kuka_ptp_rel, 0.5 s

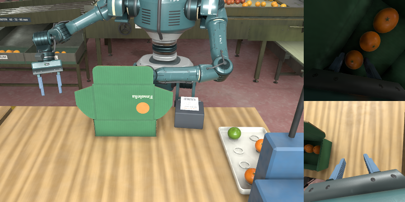R joints 30 59 -23 98 -110 78 -12, 511 -359 162, 38 24 -90, 53 -85 0, 55. L joints 51 14 -76 90 -139 83 14, 458 -8 29, 24 -9 -97, -81 -57 -15, 59. Torso joints 486. Base. Camera 1408 244 692, -85 -19 -49, -22 98 1

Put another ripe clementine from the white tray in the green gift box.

L: PTP_REL {A1 5.19, A2 1.14, A3 3.90, A4 10.64, A5 5.38, A6 11.21, A7 4.51}
L: GRIP(68.4)
